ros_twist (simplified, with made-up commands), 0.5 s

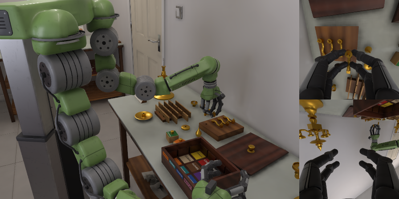R 544 -261 1004, 52 85 0, -85 52 0, 54, tips 18 -35 146, 18 35 147, -18 35 147, -18 -34 147. L 557 314 896, 12 8 -99, -82 -56 -14, 12, tips 18 13 146, 18 -15 146, -18 -10 146, -18 8 146. Base. Camera 406 -842 1495, -12 90 -42, 99 12 -2

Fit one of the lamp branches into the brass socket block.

right_twist: {linear: {x: -0.001, y: 0.001, z: 0.001}, angular: {x: 0.00, y: 0.00, z: 0.00}}
right_gripper: {position: 0.054}
right_thumb: {thumb_x: 0.000, thumb_y: 0.000, thumb_z: 0.000}
right_index: {index_x: 0.000, index_y: 0.000, index_z: 0.000}
right_middle: {middle_x: 0.000, middle_y: 0.000, middle_z: 0.000}
right_ring: {ring_x: 0.000, ring_y: 0.000, ring_z: 0.000}
left_twist: {linear: {x: -0.168, y: 0.174, z: 0.073}, angular: {x: 0.02, y: 0.00, z: -0.68}}
left_gripper: {position: 0.000}
left_thumb: {thumb_x: 0.000, thumb_y: 0.000, thumb_z: 0.000}
left_index: {index_x: 0.000, index_y: 0.000, index_z: 0.000}
left_middle: {middle_x: 0.000, middle_y: 0.000, middle_z: 0.000}
left_ring: {ring_x: 0.000, ring_y: 0.000, ring_z: 0.000}
cmd_vel: {linear: {x: 0.000, y: 0.000}, angular: {z: 0.000}}
